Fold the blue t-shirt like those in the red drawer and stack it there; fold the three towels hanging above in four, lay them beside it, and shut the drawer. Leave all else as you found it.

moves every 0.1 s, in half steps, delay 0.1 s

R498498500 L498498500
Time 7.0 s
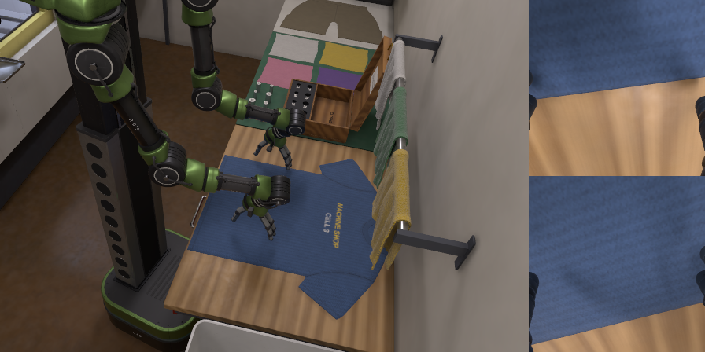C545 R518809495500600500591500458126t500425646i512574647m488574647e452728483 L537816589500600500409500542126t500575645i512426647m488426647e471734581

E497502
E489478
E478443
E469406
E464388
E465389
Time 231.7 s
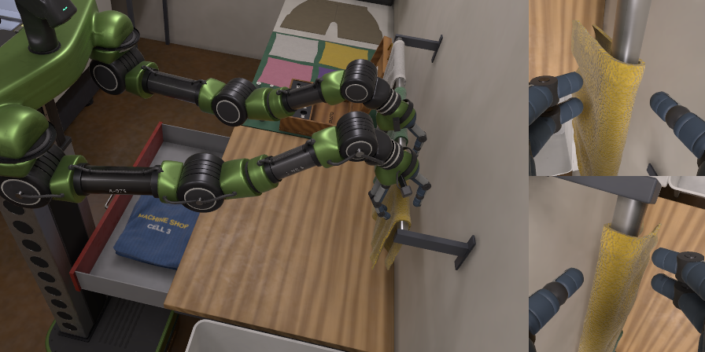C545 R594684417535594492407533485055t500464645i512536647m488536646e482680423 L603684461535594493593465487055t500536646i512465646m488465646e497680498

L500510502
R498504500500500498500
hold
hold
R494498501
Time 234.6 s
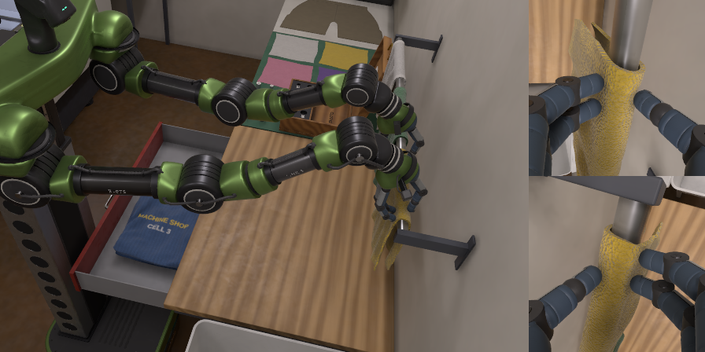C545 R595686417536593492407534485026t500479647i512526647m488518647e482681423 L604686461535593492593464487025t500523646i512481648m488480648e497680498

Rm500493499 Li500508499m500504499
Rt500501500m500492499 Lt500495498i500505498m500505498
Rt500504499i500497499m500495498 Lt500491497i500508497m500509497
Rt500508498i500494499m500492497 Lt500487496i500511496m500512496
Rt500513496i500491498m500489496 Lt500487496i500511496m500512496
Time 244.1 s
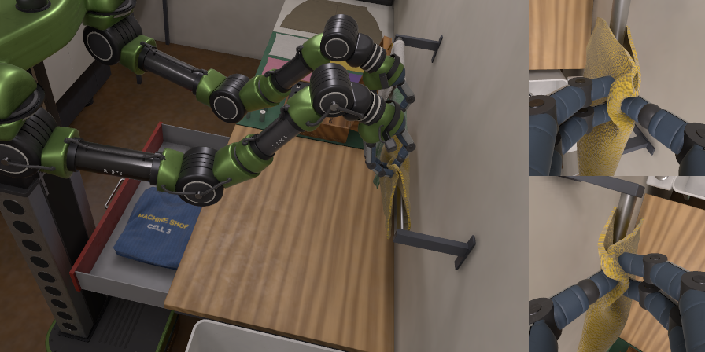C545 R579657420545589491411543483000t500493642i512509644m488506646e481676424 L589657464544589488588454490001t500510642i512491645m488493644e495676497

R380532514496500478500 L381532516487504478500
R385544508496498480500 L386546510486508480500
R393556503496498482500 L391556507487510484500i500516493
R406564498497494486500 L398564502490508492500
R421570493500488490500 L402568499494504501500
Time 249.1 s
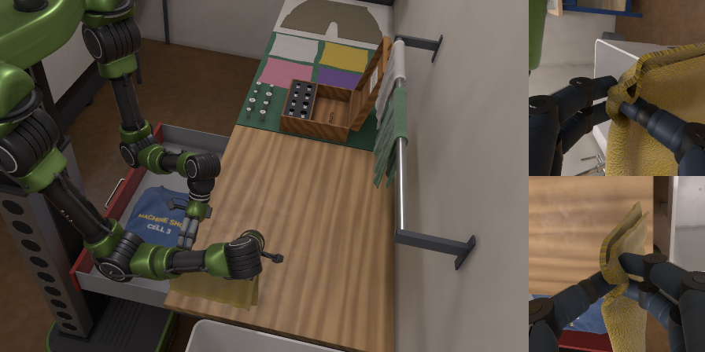C545 R514759421503598520480521404000t500493642i512509644m488506646e432743415 L470759431482547414509588547000t500509642i512492645m488493645e421754525

R498498502
R500498502
hold
R500498502
hold
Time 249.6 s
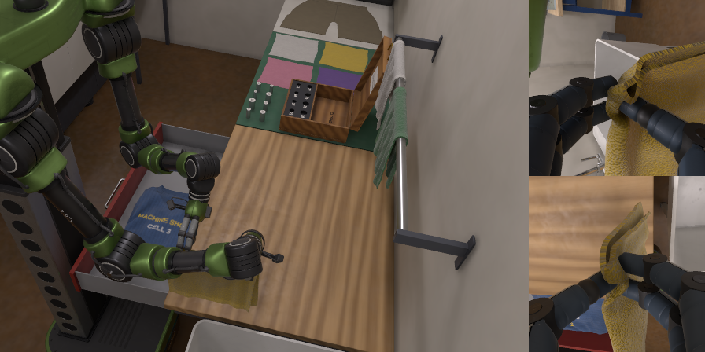C545 R514759421503598520480521404000t500493642i512509644m488506646e433743414 L470759431482547414509588547000t500509642i512492645m488493645e421754525

hold
R498498502500500498500
hold
B497503500
B490513499
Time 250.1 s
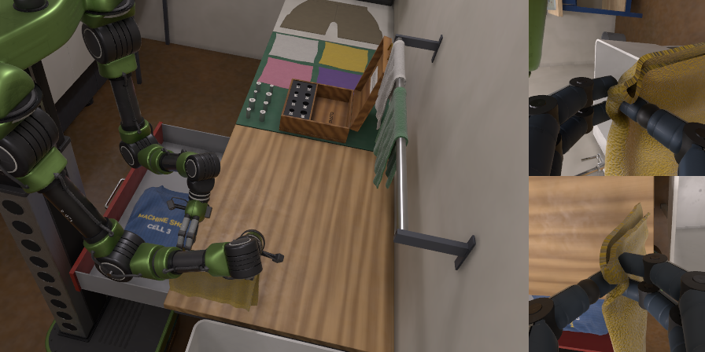C545 R514759421504598520480521404000t500493642i512509644m488506646e433743415 L470759431482547414510588547000t500509642i512492645m488493645e421754525

R497498505500500500500 B481526498
L494496511498500498500 B473536497
B470541497
B471539498
B477531498
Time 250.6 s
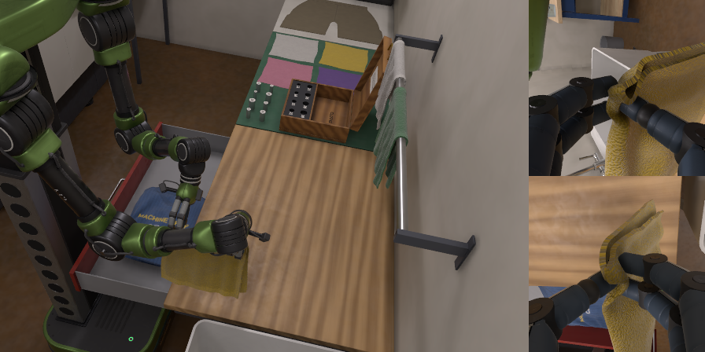C545 R506758437504598521479521405000t500493642i512509644m488506646e424744431 L462759447481547414510588546000t500509642i512492645m488493645e413754541

L504502489 B486519499
B495507499
B500505500
R502502489 B501513500
B500524500
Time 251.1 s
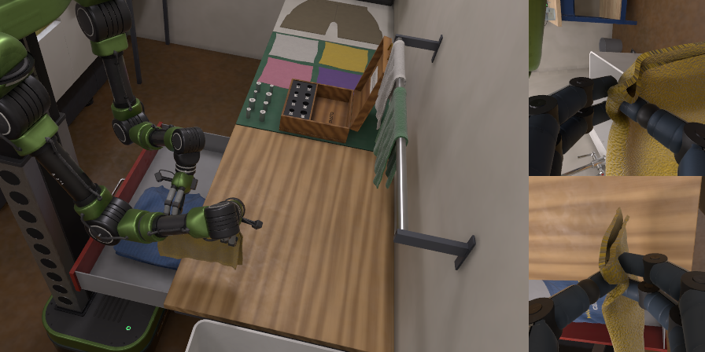C545 R502759447504598521478521405000t500493642i512509644m488506646e420743441 L457759457481548414510588546000t500509642i512492645m488493645e410754552

B498534500
L495494524 B497542500
B497549500
B498554500
B498559500
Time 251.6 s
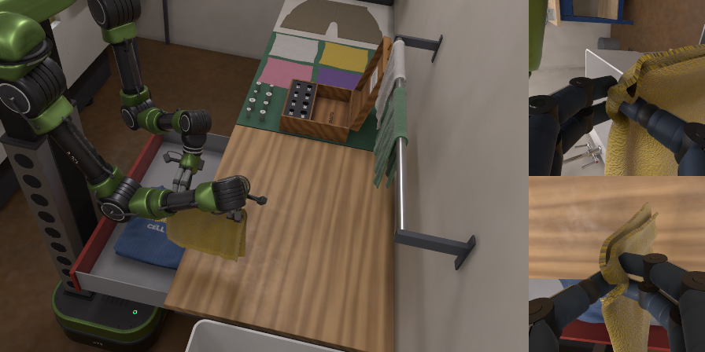C545 R504758467504598520479521405000t500493642i512509644m488506646e423743461 L460759478481547414511588546000t500509642i512492645m488493645e412754571

B497562500
B497565500
B497567500
B497568500
B497567500
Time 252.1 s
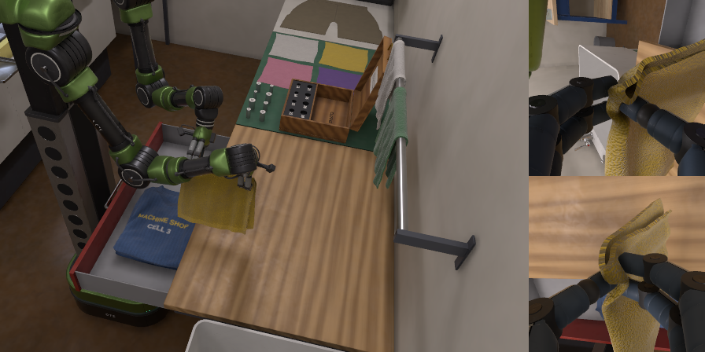C545 R511758504504598521478521405000t500493642i512509644m488506646e429743494 L467759515481547414510588546000t500509642i512492645m488493645e418754605

B497565500
B497562500
B498557500
B498551500
B498545500
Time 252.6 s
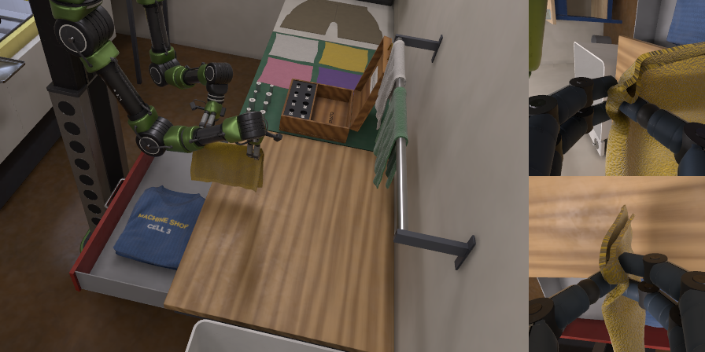C545 R516758535504598520478521405000t500493642i512509644m488506646e434743529 L472759546481547414510588546000t500509642i512492645m488493645e424754639

B498538500
B499530499
B499522500
B499513500
hold
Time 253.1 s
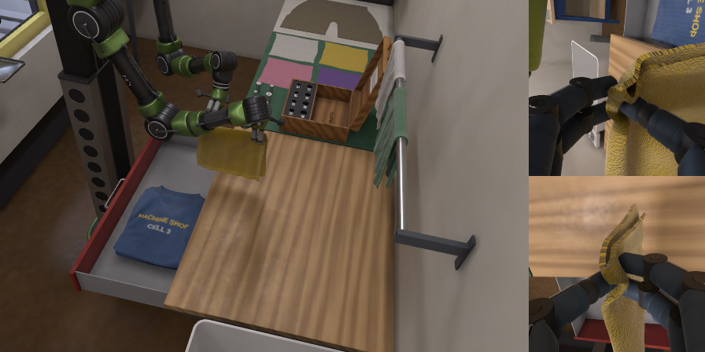C545 R520758555504598520478521405000t500493642i512509644m488506646e438743548 L475759566481547414510588546000t500509642i512492645m488493645e428754658

hold
B500500500
hold
hold
hold
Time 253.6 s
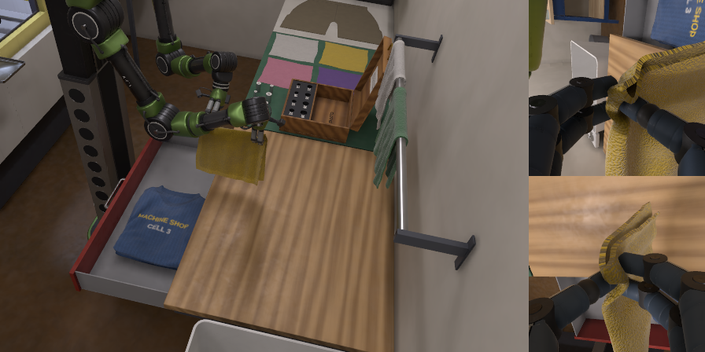C545 R519759554504598521478521405000t500493642i512509644m488506646e438743549 L475759565481547414511588546000t500509642i512492645m488493645e428754660

hold
hold
hold
hold
hold
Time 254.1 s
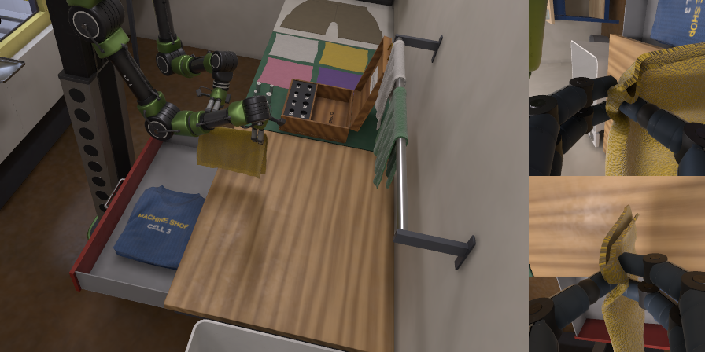C545 R519759555504598520478521405000t500493642i512509644m488506646e438743549 L475759566481547414511588546000t500509642i512492645m488493645e428754660

hold
hold
hold
hold
hold
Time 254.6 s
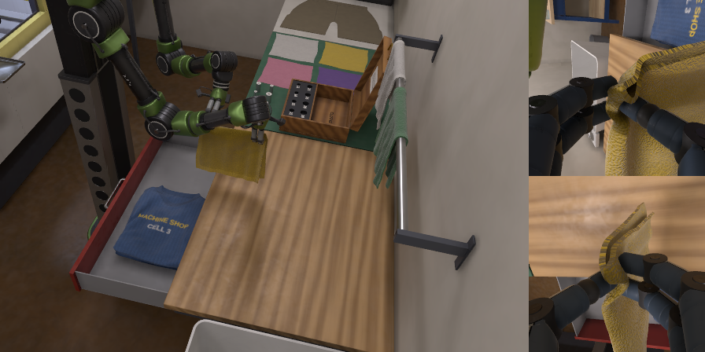C545 R519759555504598520478521405000t500493642i512509644m488506646e438743549 L475759566481547414511588546000t500509642i512492645m488493645e428754660

hold
hold
hold
hold
hold
